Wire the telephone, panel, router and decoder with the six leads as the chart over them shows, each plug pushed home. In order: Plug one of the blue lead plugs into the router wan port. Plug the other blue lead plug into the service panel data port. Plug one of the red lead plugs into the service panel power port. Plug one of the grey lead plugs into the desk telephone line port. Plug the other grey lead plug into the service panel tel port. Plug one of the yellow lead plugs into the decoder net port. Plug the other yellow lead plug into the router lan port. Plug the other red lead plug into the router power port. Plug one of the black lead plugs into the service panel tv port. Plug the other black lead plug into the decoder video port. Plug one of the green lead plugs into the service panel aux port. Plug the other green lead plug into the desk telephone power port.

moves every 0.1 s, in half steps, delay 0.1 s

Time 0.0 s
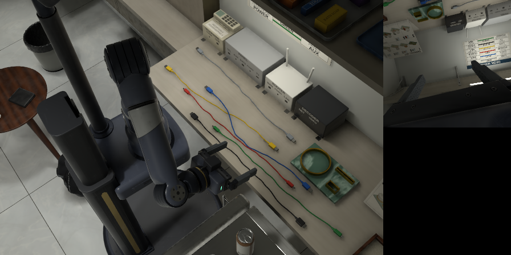C556 R514765399577530557438509578110e448691426

hold
R502500502
R508506500496500501500
R516514497492500500500
R527522494487502499500
R540532494484502499500
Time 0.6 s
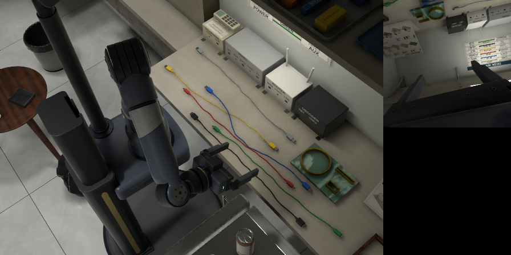C556 R516766399577532556438511578110e449692426

R548542494478500501500
R558550492471500500500
R566558492467500501500
R572566493464500502500
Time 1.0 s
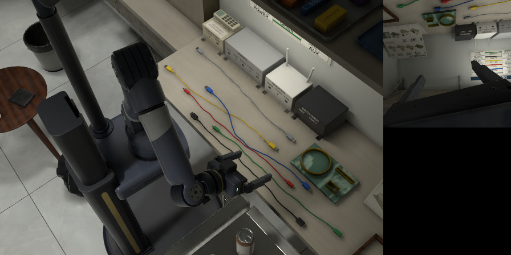C556 R526775397577540550439524575110e453693423

R575572496458500503500
R578578500454498504500
R579582504450494507500
R577586506446492507500
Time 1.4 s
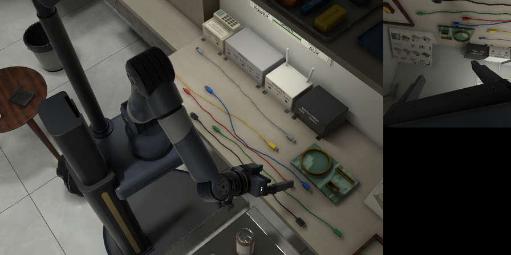C556 R542791396575555537437544564110e463696420

R574586511442490508500
R567584516441488511500
R561582520439486513500
R552576524437484513500
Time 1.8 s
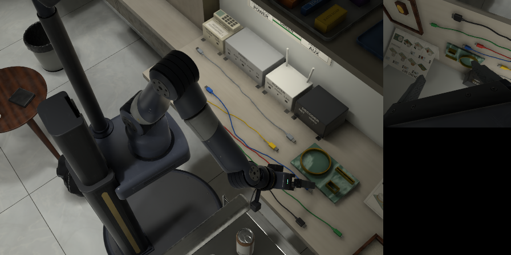C556 R558809398569571517429560537110e477701421

R545570527438482515500
R537564531438482517500
R529554533438482517500
R520546535439480519500
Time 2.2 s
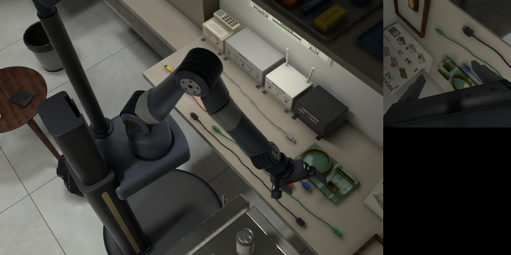C556 R568825404559580490420560499110e491707428

R514536536443480518500
R510526535447480520500
R505520534449482519500
R500512531452484516500
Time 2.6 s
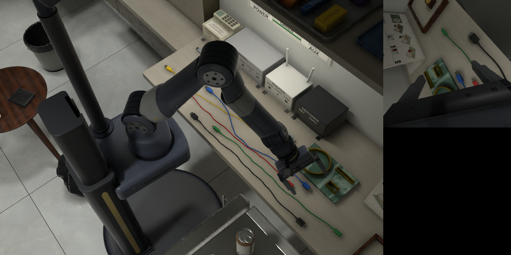C556 R572833411551578464415539464110e502713440

R498508531458486515500
R496502528464488514500
R495500524470490511500
R496498519475492509500
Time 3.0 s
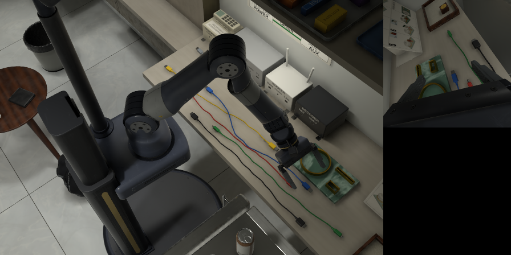C556 R572835418547570446417514446110e507718450

R495498515481494506500
R496498509487496505500
R497498505
hold
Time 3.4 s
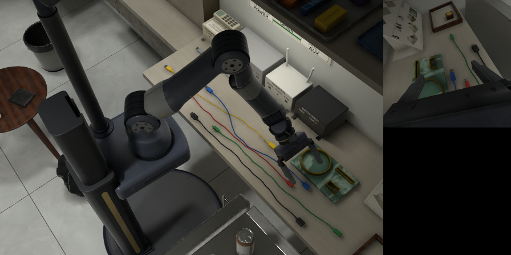C556 R571835422546563438419501441110e509720456

hold
R498500500
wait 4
R498498498
hold
hold
hold
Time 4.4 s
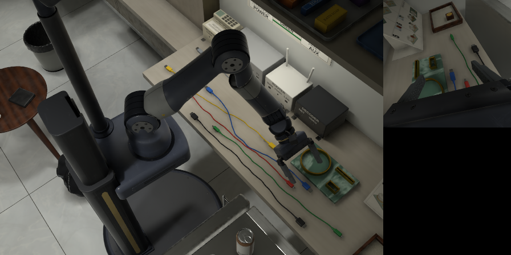C556 R571835422546563438419500441110e509720456

R500502500500500500460
R500506498500500500460
R499510496500500500460
R499514494500500500460
R501520494500500500460
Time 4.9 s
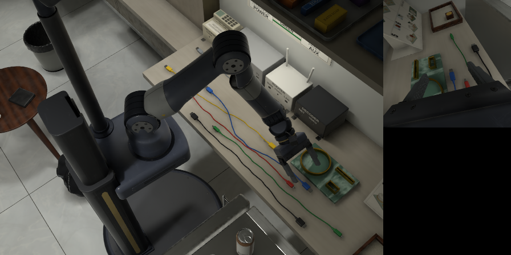C556 R571837421546563438419500441088e510721456

R503524493500500500460
R502524491500500500460
R500522492498500498462
R501522494
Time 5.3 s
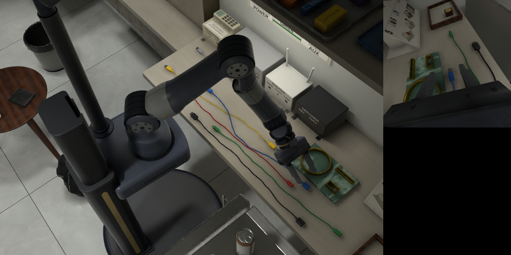C556 R571841420546563438419500441052e513725455

R501522494500500500500
R501524494
R501524496
R500524498
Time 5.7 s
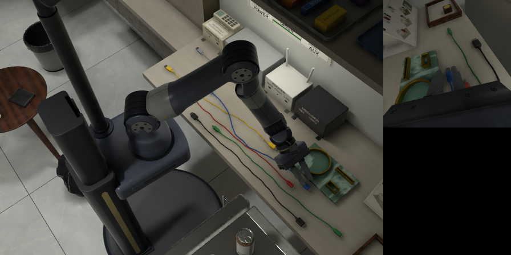C556 R572847418546563437419500441023e516730454

R500524498500502500500
R498522498
R498518500
R500510500
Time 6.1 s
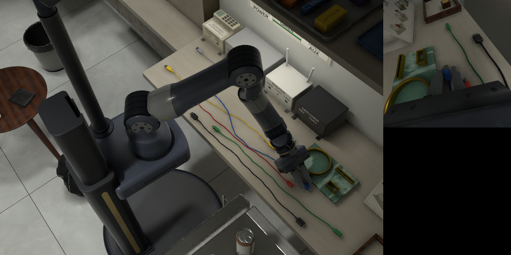C556 R572852418545563437419499442023e519735454

R500506500
hold
hold
hold
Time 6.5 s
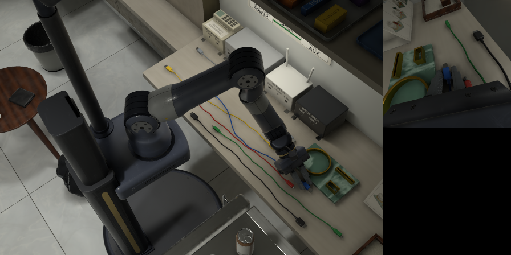C556 R572854418545563437419500442023e520736454

R498498500500500500477
hold
hold
hold
hold
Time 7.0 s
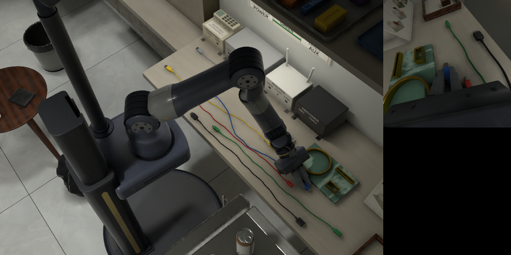C556 R572854418545563437419499442015e520736454

hold
R498486498
R498470498
R492446502500498500500
R484428512500494500500
R470426533500482500500
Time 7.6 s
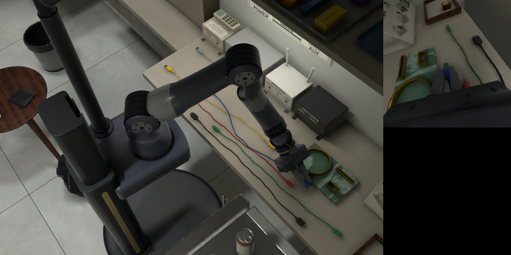C556 R572848418546563437419499441015e517731454

R458440554500472500500
R451462568500466500500
R450484570500462500500
R450496570500462500500
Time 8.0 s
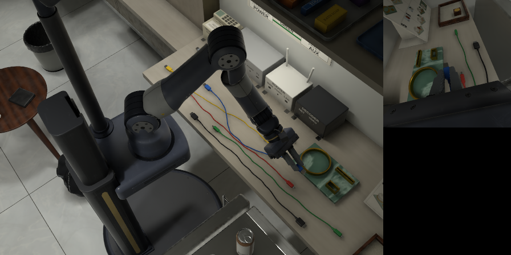C556 R564835429557563447432499427015e506717458

R450498570500462500500
R448498574500460500500
R450498572502462500500
R450498572502462500500
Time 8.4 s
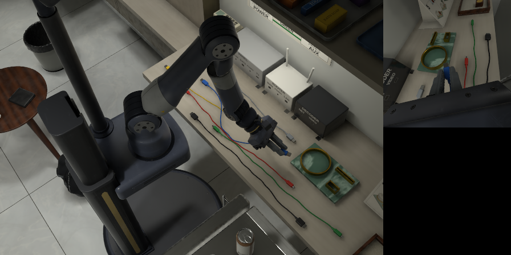C556 R553834445570562465456499410015e502713463

R448498573500460500500
R448498573500460500500
R450496572500462500500
R448496573500462500500
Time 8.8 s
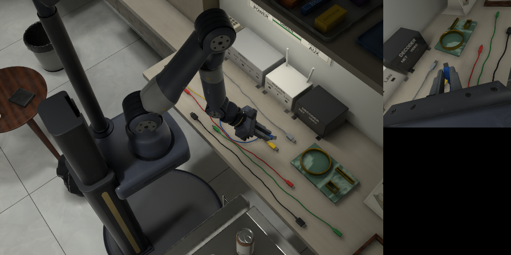C556 R542834460577563487483499401015e500712469

R448498573500460500500
R446498571502460500500
R448498573502462500500
R451498576500462500500
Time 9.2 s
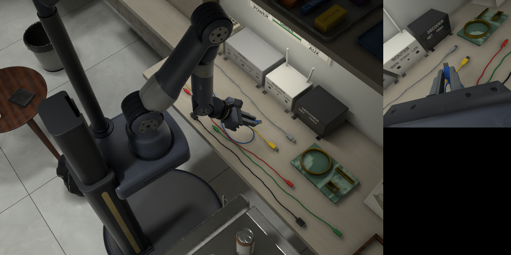C556 R530833477577563509512500401015e498713476

R460500578500460500500
R481502582500460500500
R505504583500462502500
R536506580500464502500
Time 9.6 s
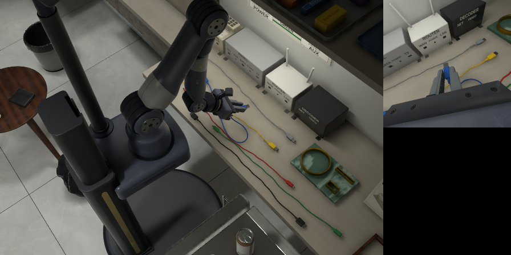C556 R522833494572563531540499408015e494714484

R559508575500466500500
R568510561500476500500
R563508548500488500500
R546504533
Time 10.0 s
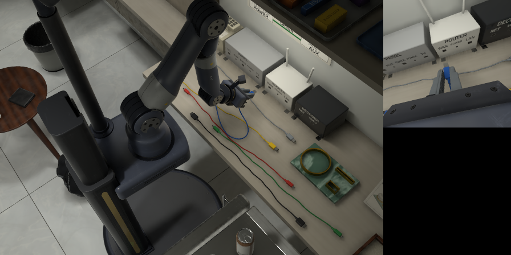C556 R532835510562563547560500420015e495714482

R527502519
R511500506
hold
hold
